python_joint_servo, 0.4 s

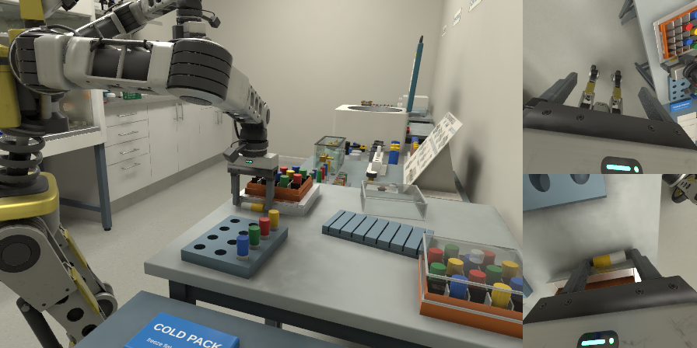R joints 89 55 -108 101 -94 71 8, 437 -269 25, 0 0 -100, -62 78 0, 74. L joints 119 17 -89 88 117 -100 73, 402 27 326, 0 0 -100, 0 -100 0, 110. Torso joints 433. Base. Camera 25 -983 337, 50 82 -28, 86 -51 3
right.servo_j([1.551, 0.955, -1.888, 1.761, -1.648, 1.247, 0.147])
right.gripper.move(0.074)
left.servo_j([2.074, 0.303, -1.560, 1.539, 2.050, -1.739, 1.279])
left.gripper.move(0.110)
torso.move(0.433)
base.move(0.000, 0.000, 0.000)

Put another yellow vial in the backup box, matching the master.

right.servo_j([1.528, 0.951, -1.895, 1.752, -1.666, 1.224, 0.150])
